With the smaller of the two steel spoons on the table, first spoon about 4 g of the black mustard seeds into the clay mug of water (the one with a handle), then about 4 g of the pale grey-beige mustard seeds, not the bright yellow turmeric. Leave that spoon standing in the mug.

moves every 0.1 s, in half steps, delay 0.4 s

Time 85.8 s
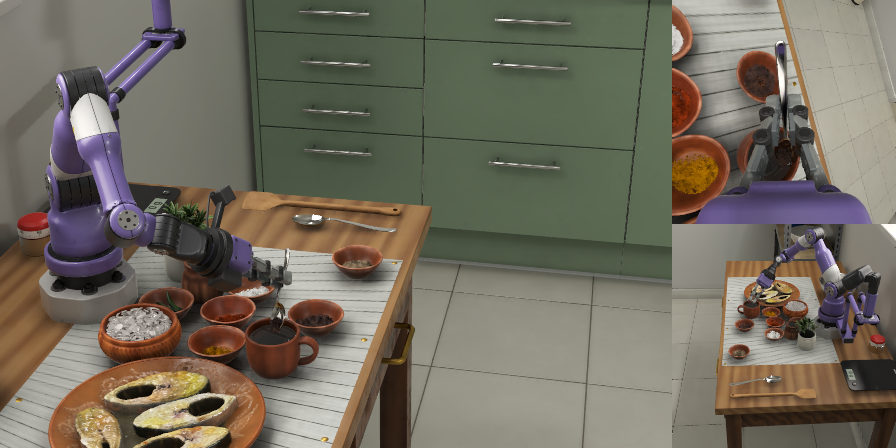C526 R474689602572552546569444455006

R518490523504502508500
R533494544508504513500
R549500568513504519500
R558514580515504523500
R558528580518504523500
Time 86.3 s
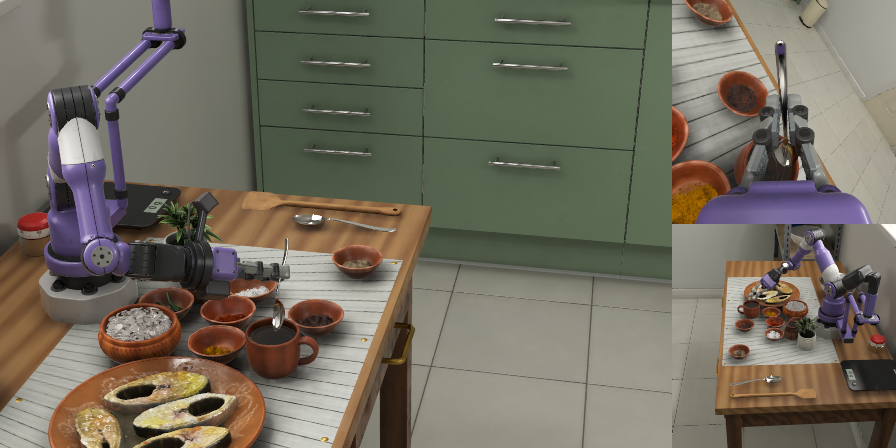C526 R475686602583536544556443440006

R547532564515504516500
R531530542510504510500
R518532523505502506500
R511538513
R509538509
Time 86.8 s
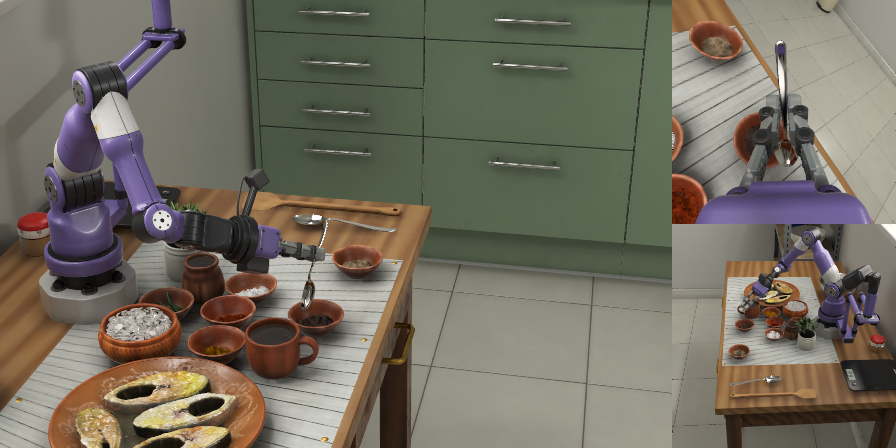C526 R489689620577545546563463431006

R508532506
R504520505497506498500
R500510507490514493500
R494506508485518489500
R493506510484518488500
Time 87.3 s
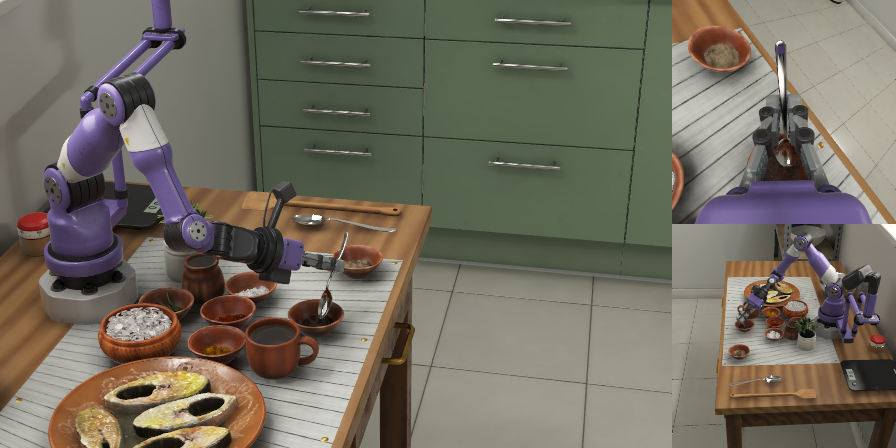C526 R493698626576546547563468429006

R491508509480514493500
R490512510474510501500
R490516510470506508500
R490516507470502510500
R488516503473498513500
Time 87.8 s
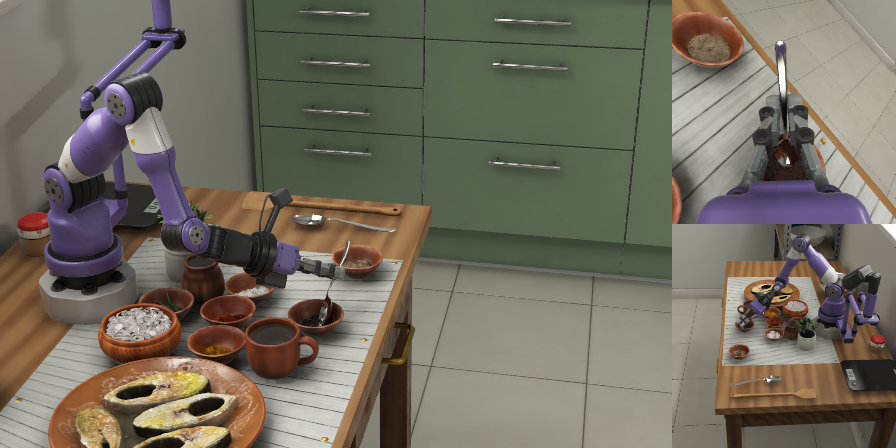C526 R493702628585544531550455426006

R484514498477496518500
R486512499481494523500
R492510501486492527500
R496508502489490529500
R498508503488490531500
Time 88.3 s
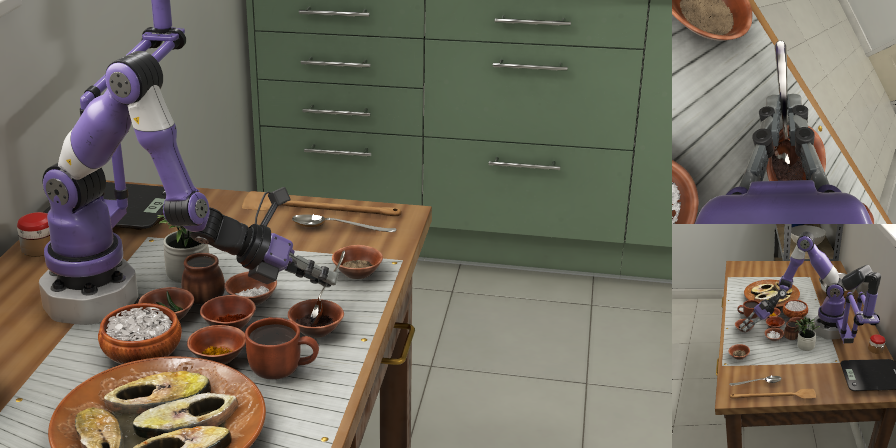C526 R490706630581557515553441439006

R499508504486490539500
R499510504485490554500
R503506500493490564500
R511500495503492567500
R516496492504494560500
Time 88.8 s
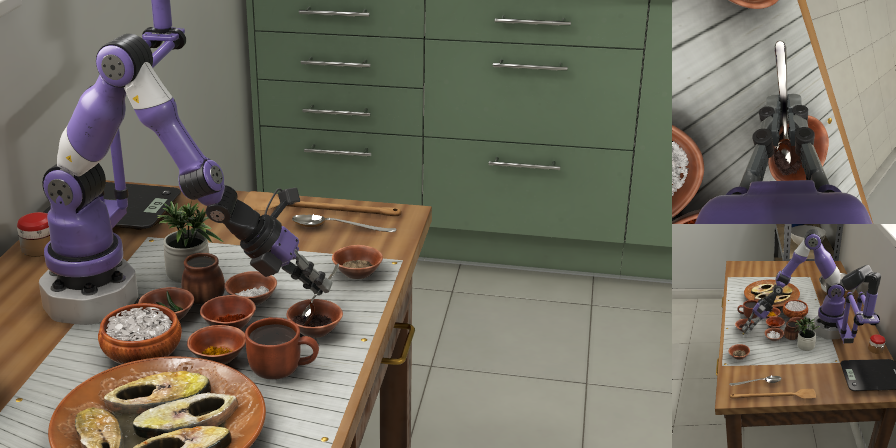C526 R488708630564576512570449451006

R519492494490496540500
R518478499485498521500
R513454499492500507500
R507450498
R502472497
